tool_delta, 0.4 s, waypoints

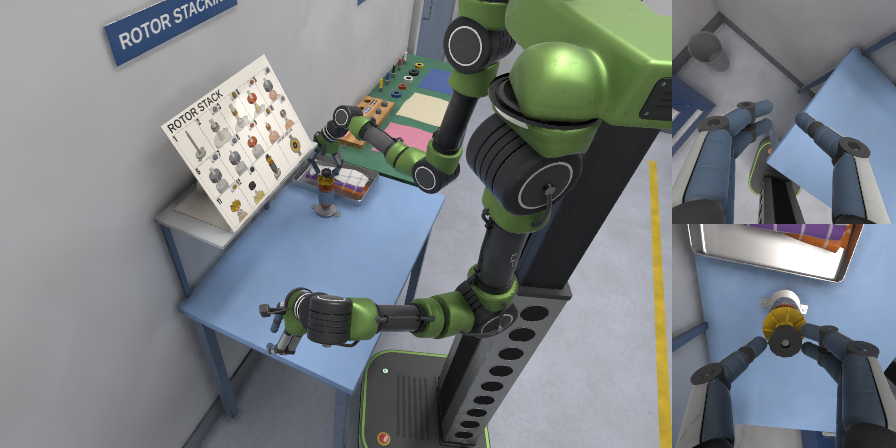R -13 962 1247, 0 100 0, 98 0 -18, 38, tips 0 -28 146, 12 27 147, -12 27 147. L -110 851 518, -47 88 4, -13 -12 98, 24, tips 0 21 146, 12 -20 147, -12 -20 146. Base. Camera 1153, 2 70 71, 100 -2 0

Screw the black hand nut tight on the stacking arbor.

R501501500500500476501t500499500i500501500m500501500 L500500500500500501500t500499500i500500500m500501500 B500500500
